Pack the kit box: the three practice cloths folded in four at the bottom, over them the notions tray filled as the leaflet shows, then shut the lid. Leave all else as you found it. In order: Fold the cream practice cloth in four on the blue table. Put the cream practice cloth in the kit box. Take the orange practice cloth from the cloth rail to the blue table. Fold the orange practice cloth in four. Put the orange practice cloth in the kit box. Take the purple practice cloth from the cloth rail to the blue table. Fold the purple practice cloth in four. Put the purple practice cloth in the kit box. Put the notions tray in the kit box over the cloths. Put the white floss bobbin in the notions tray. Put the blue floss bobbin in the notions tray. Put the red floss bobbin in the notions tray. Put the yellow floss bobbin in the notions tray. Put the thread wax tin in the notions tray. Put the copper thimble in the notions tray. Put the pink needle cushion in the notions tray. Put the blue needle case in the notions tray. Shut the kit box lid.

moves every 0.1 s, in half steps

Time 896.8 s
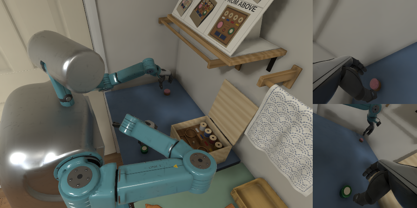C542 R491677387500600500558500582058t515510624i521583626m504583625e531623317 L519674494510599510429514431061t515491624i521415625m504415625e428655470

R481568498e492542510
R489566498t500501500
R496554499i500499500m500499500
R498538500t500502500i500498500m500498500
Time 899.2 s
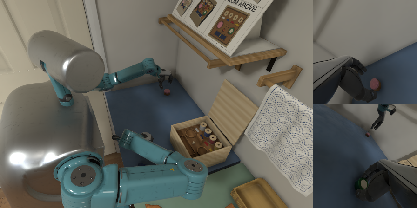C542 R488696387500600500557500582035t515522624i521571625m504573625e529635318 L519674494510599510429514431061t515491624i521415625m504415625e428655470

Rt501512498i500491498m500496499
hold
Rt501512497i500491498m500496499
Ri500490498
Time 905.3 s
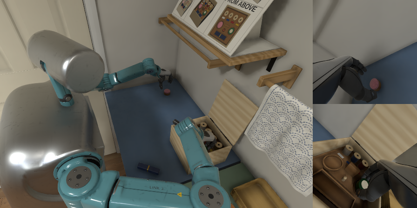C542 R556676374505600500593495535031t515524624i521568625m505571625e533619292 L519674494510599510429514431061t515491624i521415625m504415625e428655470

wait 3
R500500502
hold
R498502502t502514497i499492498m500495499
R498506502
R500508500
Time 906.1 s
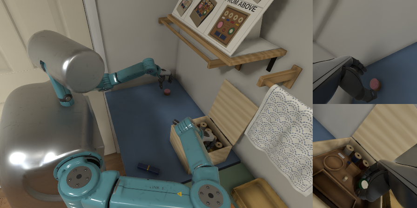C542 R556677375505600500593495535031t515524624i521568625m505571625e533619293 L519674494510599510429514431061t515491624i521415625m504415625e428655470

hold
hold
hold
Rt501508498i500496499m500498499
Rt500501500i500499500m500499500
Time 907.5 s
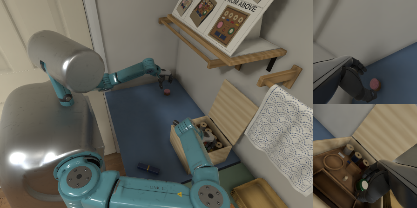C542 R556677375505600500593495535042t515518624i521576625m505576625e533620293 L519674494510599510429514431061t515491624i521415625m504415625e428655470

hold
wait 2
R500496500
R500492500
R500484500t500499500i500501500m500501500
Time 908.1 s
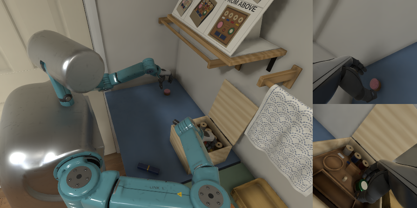C542 R556676375505600500593495535043t515518624i521576625m505576625e533619293 L519674494510599510429514431061t515491624i521415625m504415625e428655470

R500476500
R500466500t500498500i500502500m500502500
R500458500
R500462500
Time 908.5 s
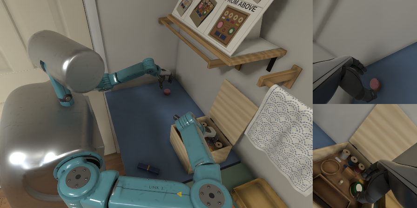C542 R556669375505600500593495535047t515516624i521578625m505578625e533616292 L519674494510599510429514431061t515491624i521415625m504415625e428655470

R500480500
hold
hold
R496488511
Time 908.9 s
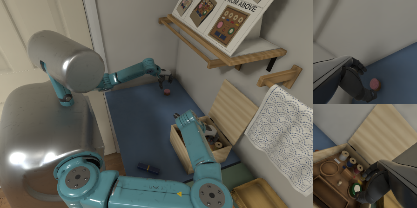C542 R556667375505600500593495535047t515516624i521578625m505578625e533615292 L519674494510599510429514431061t515491624i521415625m504415625e428655470

R495478524500498502500i500499500m500499500
R491472543501494504500e502480538
R489474555501492504500t500501500
R485480565500492502500
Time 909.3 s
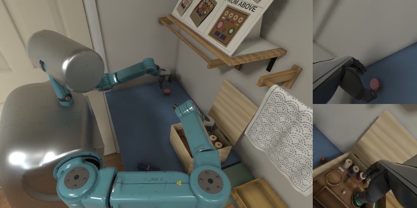C542 R554662384503600501592497539046t515516624i521577625m505577625e533612299 L519674494510599510429514431061t515491624i521415625m504415625e428655470

R484492567500492502500
R484496569500492500500
R484498569500492500500i500499500
R484498569500492500500e491496563
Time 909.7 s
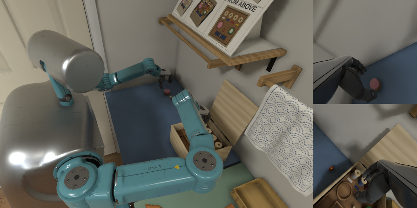C542 R550661399502600500590498544045t515517624i521576625m505577625e532612312 L519674494510599510429514431061t515491624i521415625m504415625e428655469

R486500570500492502500e487494564
R490500570500490500500t500501500m500499500
R490500570500490500500t500500501m499500500
R490508570500492500500t500504500i500497500m500499500
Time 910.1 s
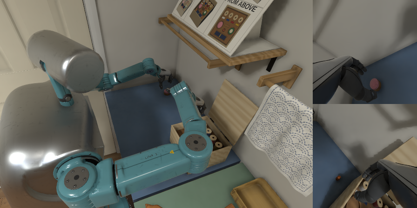C542 R548661414501600500586499550044t515517625i521576625m504577625e529612326 L519674494510599510429514431061t515491624i521415625m504415625e428655470

R492514569500492502500t500501500i500499500
R496522566500492502500m500499500
R497528562500492500500
R498544547500492500500
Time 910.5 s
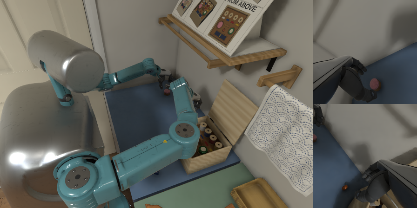C542 R547666427500600499583501555042t515518624i521575625m504576625e523615339 L519674494510599510429514431061t515491624i521415625m504415625e428655470

R501558533502494500500
R504568518502496500500e487532517
R504570511
R503570505500498498500
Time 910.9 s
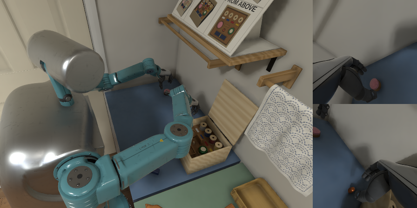C542 R548680431499600499582501557042t515518624i521575625m504576625e520622344 L519674494510599510429514431061t515491624i521415625m504415625e428655470

R500568500e490550502
R500554498e492544500
R500540500
R500520500
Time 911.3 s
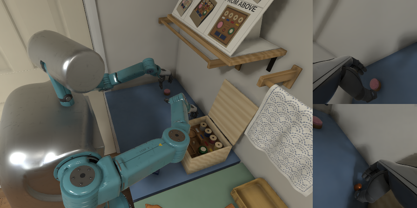C542 R548691431500600499582501558042t515518624i521575625m504576625e518630345 L519674494510599510429514431061t515491624i521415625m504415625e428655470

hold
hold
hold
hold
R502504502502500502500t500502500i500498500m500499500
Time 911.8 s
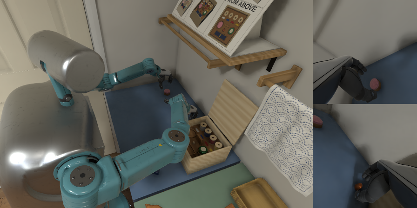C542 R548691431500600499582500558042t515518624i521575625m504576625e517631345 L519674494510599510429514431061t515491624i521415625m504415625e428655470

R504512501t500507499i500495499m500498499
R504518499t500501500i500499500m500499500
R502520502t500504500i500497500m500498500
R500518502t500500501i500499500
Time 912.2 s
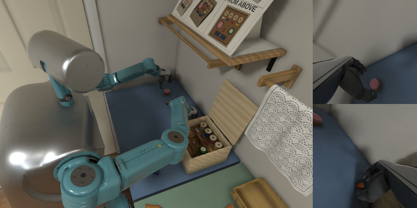C542 R549695431499600500582500558035t515522624i521571625m504574625e517633345 L519674494510599510429514431061t515491624i521415625m504415625e428655470

R500514500t500501500m500499500
R500510500t500507499i500495500m500498500
R500506500t500501500i500501500m500499500
Rt500505499i500498500m500498500
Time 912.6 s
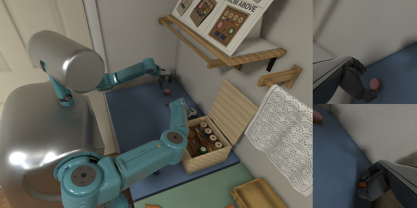C542 R549697431500600500582500558030t515526624i521569625m504572625e516634346 L519674494510599510429514431061t515491624i521415625m504415625e428655470

Rt500498500i500501500m500498500
R500500500
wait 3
Rt500504500i500498500m500499500
Rt500501500m500498500
Rt500501500i500499500m500499500
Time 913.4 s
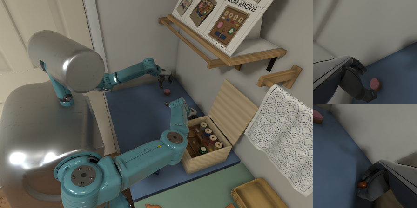C542 R548697431500600500582500558027t515526624i521568625m504569625e516634346 L519674494510599510429514431061t515491624i521415625m504415625e428655470

Rt500506499i500496499m500498500
Rt500499500i500499500m500501500
Rt500504500i500497500m500499500
Rt500498501i500501501
Rt500502500i500499500
Rt500500501i500499500m500499500
Rt500501500m500500501
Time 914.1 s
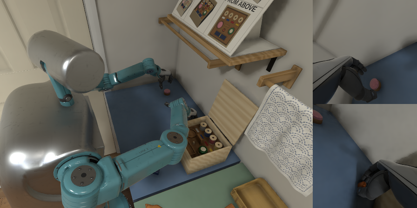C542 R548697431500600500582500558022t515529624i521565625m504567625e516634346 L519674494510599510429514431061t515491624i521415625m504415625e428655470

Rt500506499i500496499m500498500
Rt500501500i500501500m500499500
Rt500504499i500498499m500498499
Rt500500501i500500501m500498500
Ri500497500m500496500
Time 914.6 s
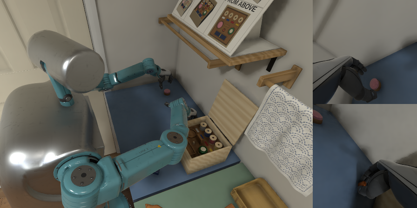C542 R548697431500600500582500558017t516533624i521563625m504565625e516634346 L519674494510599510429514431061t515491624i521415625m504415625e428655470

Rt500498500i500500501m500499500
Rt500505499i500498500m500499500
Rt500503500m500498500
Ri500496500m500496500
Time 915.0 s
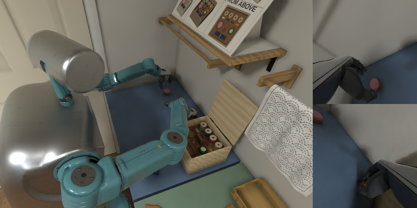C542 R548697431500600500582500558013t516534624i521561625m504563625e516634346 L519674494510599510429514431061t515491624i521415625m504415625e428655470

Rt500498500m500495500
Rt500504498i500498499m500500499
Rt501510497i500496498m500500499
Rt501515496i500494498m500499499
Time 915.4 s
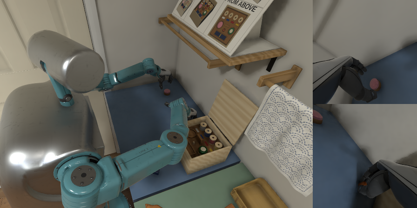C542 R549697431500600500582500558010t516535624i521559625m504562625e516634346 L519674494510599510429514431061t515491624i521415625m504415625e428655470

Rt500508498i500496499
hold
Rt500505498m500496498
hold
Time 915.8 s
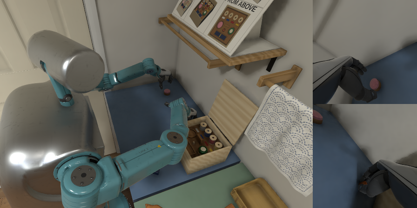C542 R548696431500600500582500558009t516537624i521559625m504563625e516634346 L519674494510599510429514431061t515491624i521415625m504415625e428655470

hold
hold
hold
hold
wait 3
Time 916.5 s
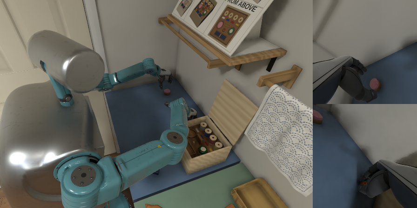C542 R548697431500600500582500558009t516536623i521558625m504562625e516634346 L519674494510599510429514431061t515491624i521415625m504415625e428655470

R500486502
R500470502
R498452502
R498442500500498498500
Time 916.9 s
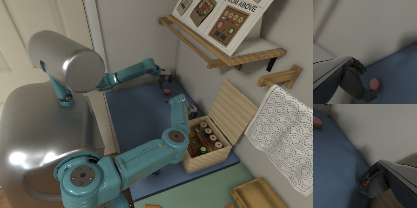C542 R548689432500600500582500558009t516536623i521558625m504562625e517631345 L519674494510599510429514431061t515491624i521415625m504415625e428655470

R500436500500494498500e514462491
R500436498500492500500e516462488
R497436495500490500500e517464484
R496438493500488500500
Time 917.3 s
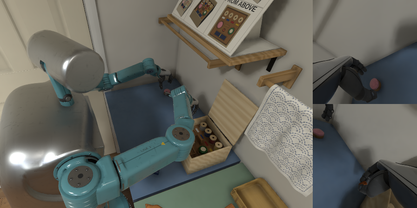C542 R548676431501600501578499563009t516536623i521558625m504562625e521624342 L519674494510599510429514431061t515491624i521415625m504415625e428655470

R496438489500486500500
R495440485498482502500
R496452480498478502500
R497464476500474500500
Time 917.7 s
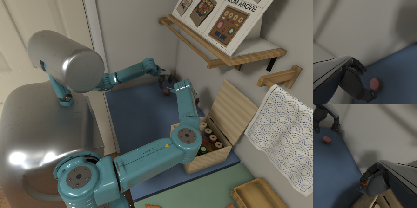C542 R547665427500600500568500573009t516536623i521558625m504562625e524618337 L519674494510599510429514431061t515491624i521415625m504415625e428655470

R497476468500470500500
R496480464500470500500
R498484460500470500500
R497486458500470500500
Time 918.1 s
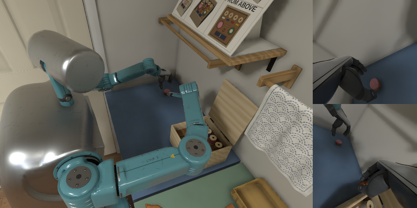C542 R546660420501600501550499586009t516536623i521558625m504562625e529618327 L519674494510599510429514431061t515491624i521415625m504415625e428655470

R499490457500470502500e516496450
R499494459498470502500
R499498459498470500500
R500500461500470500500
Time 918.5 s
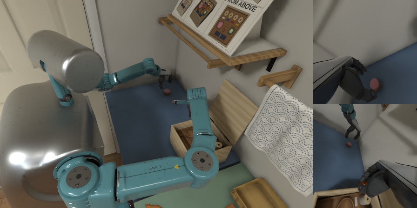C542 R546659411501600500530499595009t516536623i521558625m504562625e532618317 L519674494510599510429514431061t515491624i521415625m504415625e428655470

R502502463500470500500
R500502463500470502500
R500500463498470502500
R500500463498470500500
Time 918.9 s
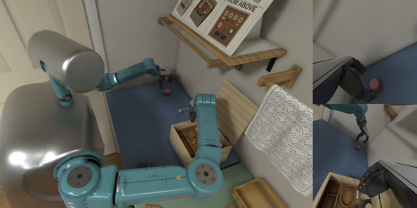C542 R546659403500600500508500600009t516536623i521558625m504562625e533620309 L519674494510599510429514431061t515491624i521415625m504415625e428655470

R502502463500472500500
R502502463500472500500
R500504463500470500500
R502504463498470500500
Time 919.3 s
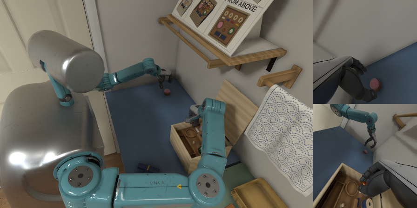C542 R546660395500600501487499599009t516536623i521558625m504562625e533622304 L519674494510599510429514431061t515491624i521415625m504415625e428655470

R502508463498470500500
R504512460500470500500
R504522462500470500500
R505528466500472500500
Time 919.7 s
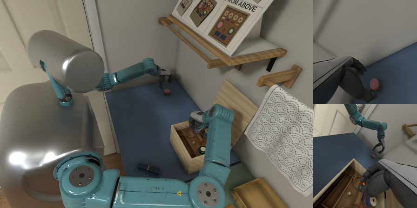C542 R547663387501600501466499594009t516536623i521558625m504562625e532625300 L519674494510599510429514431061t515491624i521415625m504415625e428655470

R503540475498478500500e499514494
R501548485498484500500e498516498
R501544494e498516500
R502532498
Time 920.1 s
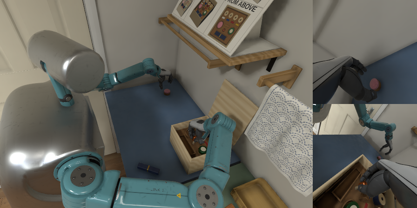C542 R547672384500600500457500590009t516536623i521558625m504562625e532628299 L519674494510599510429514431061t515491624i521415625m504415625e428655470

R500516500
R500506500500500500500
hold
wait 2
R500504500
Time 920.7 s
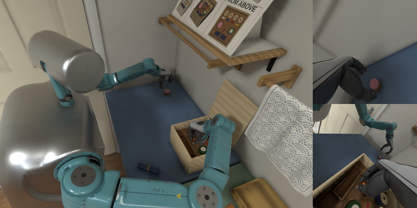C542 R547673384500600500457500590009t516536623i521558625m504562625e532629299 L519674494510599510429514431061t515491624i521415625m504415625e428656470

R500508500
R500510500
R498508500
R498508500
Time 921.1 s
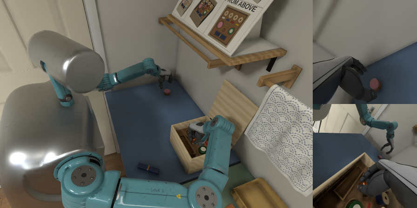C542 R547675384500600500457500590009t516536623i521558625m504562625e532630299 L519674494510599510429514431061t515491624i521415625m504415625e428656470

R500508498
R500510498
R500510500t499506498
R500510502
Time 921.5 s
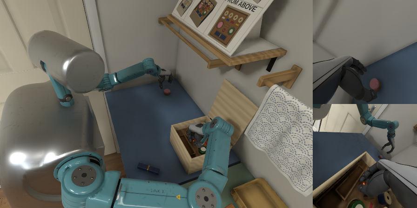C542 R547677384500600500457500590009t516536623i521558625m504562625e531631299 L519674494510599510429514431061t515491624i521415625m504415625e428656470

R500508500
R500508500
R500508500
R500508500
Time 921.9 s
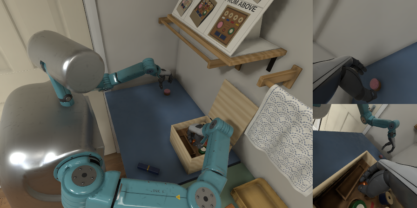C542 R547678384500600500457500590009t515536623i521558625m504562624e531632299 L519674494510599510429514431061t515491624i521415625m504415625e428655470

R500500500t500508498i499496499m501496499
hold
Rt500509498
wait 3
Rt501506498i500497499m500497499
Rt500502500i500499500m500499500
Rt500499500i500501500m500501500
Rt500499500i500502500m500501500
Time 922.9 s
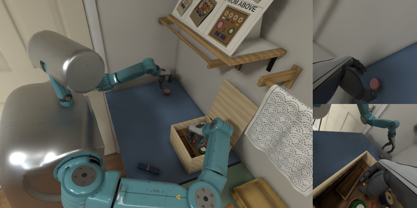C542 R547678384500600500457500590011t515535624i521559625m504563625e531632299 L519674494510599510429514431061t515491624i521415625m504415625e428656470

Rt500498500i500502500m500502500
Rt500498500i500503500m500502500
Ri500502500m500502500
Rt500497500i500502500m500501500
Rt500496500i500504500m500501500
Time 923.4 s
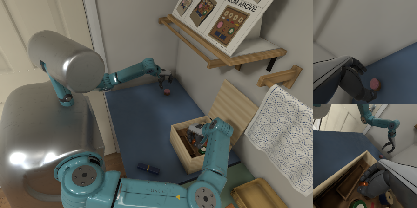C542 R547679384500600500457500590017t515532624i521562625m504566625e531632299 L519674494510599510429514431061t515491624i521415625m504415625e428656470

Rt500495500i500504500
R498500502
Ri500502500
Rt501499500
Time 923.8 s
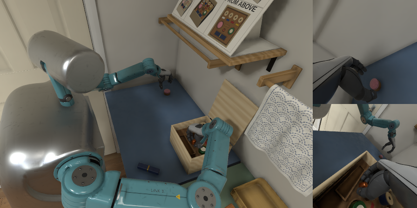C542 R547678385500600500457500590023t514528624i521566625m504566625e531632299 L519674494510599510429514431061t515491624i521415625m504415625e428656470

R500498500
R500496500
R500492500
R500486500t500499500i500501500m500501500
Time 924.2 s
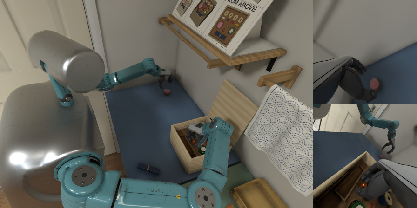C542 R547677385500600500457500590024t515527624i521566625m504566625e531632299 L519674494510599510429514431061t515491624i521415625m504415625e428656470

R500478500
R498472500t500497500i500503500m500503500
R498464498
R496460499500498500500t500497500i500503500m500503500
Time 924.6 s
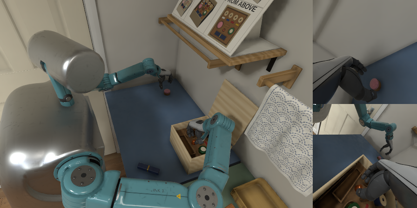C542 R547671384500600500457500590029t515525624i521569625m504569625e532629299 L519674494510599510429514431061t515491624i521415625m504415625e428656470

R496460499500494500500t500496500i500503500m500503500
R491460496500490500500i500503500m500503500
R477460489500482500500t500492500i500507500m500507500
R463464481500476500500t500497500i500503500m500503500
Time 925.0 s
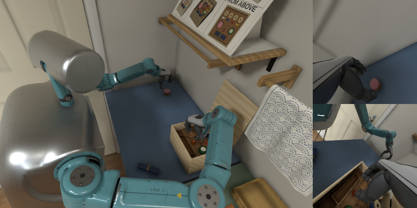C542 R543662383500600500448500585041t515519624i521575625m504575625e532626299 L519674494510599510429514431061t515491624i521415625m504415625e428656470

R450474476500474500500t500493500i500507500m500507500
R441486472498476500500t500498500i500502500m500502500e499492476
R436494469498476500500t500493500i500507500m500507500e498496472
R434498467500474502500t500498500i500502500m500502500e498502474
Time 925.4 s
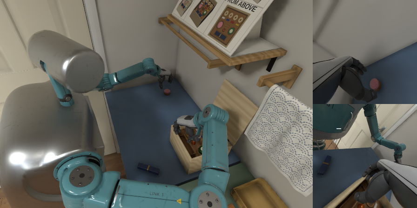C542 R530659377501600500434500575052t515513624i521581625m504581625e532624294 L519674494510599510429514431061t515491624i521415625m504415625e428655470

R436504469500474502500t500493500i500507500m500507500
R436508469498474502500t500498500i500502500m500502500
R436512469498472500500t500493500i500507500m500507500
R438518468500472500500t500497500i500502500m500502500
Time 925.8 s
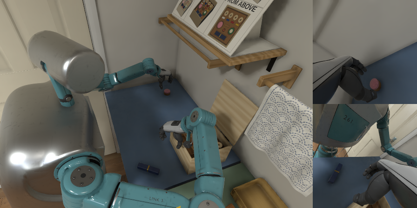C542 R517661370501600500420501560063t515508624i521586625m504586625e532627290 L519674494510599510429514431061t515491624i521415625m504415625e428656470

R440522470500472502500t500493500i500506500m500506500
R441524474498472502500t500497500i500502500m500502500
R444532475498476500500t500493500i500507500m500507500e495514495
R448540476500478500500t500497500i500503500m500503500e494516491
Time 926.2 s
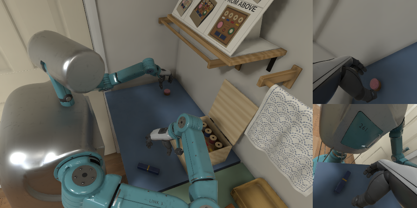C542 R505667365501600500410501544075t515502625i521592625m504592626e530630288 L519674494510599510429514431061t515491624i521415625m504415625e428656470

R452548477500480502500t501493500i500507500m500507500e492522491
R459552482500482502500t501497500i500503500m500503500
R469544488500488500500t500492500i500507500m500508500
R480530492500492500500t500490499i500509499m500511500
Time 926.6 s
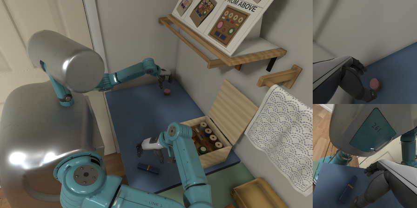C542 R497677361500600500406500534090t515494625i521600625m504599626e529635286 L519674494510599510429514431061t515491624i521415625m504415625e428655470

R491514496i500508499
R498506498500498500500
R500500500
hold
Rt500499500
hold
L500502502t500501500i500499500m500499500
